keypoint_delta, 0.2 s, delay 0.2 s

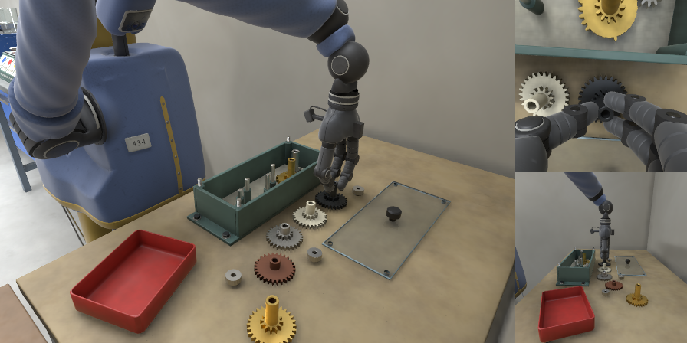R 172 406 692, -1 100 -1, 67 1 74, 4, tips 0 -13 176, 15 13 177, -15 14 178. Base. Camera 1283, 0 48 88, 100 0 0

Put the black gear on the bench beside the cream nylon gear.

R500504500503500503497499497t500501500i500499499m500498499 B500500500
